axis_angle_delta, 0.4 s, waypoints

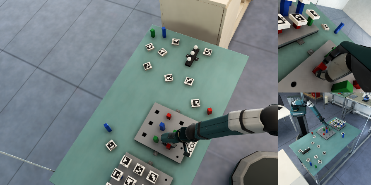R 438 573 52, -8 8 -99, 69 72 0, 8, tips 16 30 125, 16 61 126, 6 45 62. Base. Camera 120 678 1322, 47 -7 -88, -40 -90 -15

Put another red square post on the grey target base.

position: 0.0 0.0 0.0; rotation: 0.32 0.92 0.20 0.1; gripper: 2.1; thumb: 0.0 -1.1 0.0; index: 0.0 1.2 0.0; middle: 0.0 0.0 0.2
